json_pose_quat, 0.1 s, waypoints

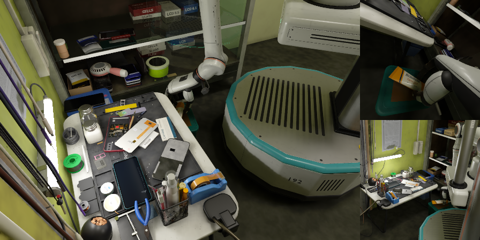R 518 106 173, 4 -1 -100, 99 12 4, 35, tips 21 36 177, 30 93 178, 6 92 178, -18 90 173, -39 90 155. Camera 220 867 899, 26 -67 -70, -94 -35 -1
{"arm": {"position": [0.518, 0.106, 0.173], "rotation": [0.020, 0.661, 0.750, 0.010], "gripper": 0.035, "thumb": [0.021, 0.036, 0.177], "index": [0.030, 0.093, 0.178], "middle": [0.006, 0.092, 0.178], "ring": [-0.018, 0.090, 0.173], "little": [-0.039, 0.090, 0.155]}}

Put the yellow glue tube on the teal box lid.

{"arm": {"position": [0.518, 0.108, 0.158], "rotation": [0.022, 0.661, 0.750, 0.013], "gripper": 0.020, "thumb": [0.021, 0.054, 0.172], "index": [0.029, 0.082, 0.175], "middle": [0.006, 0.088, 0.176], "ring": [-0.018, 0.087, 0.172]}}
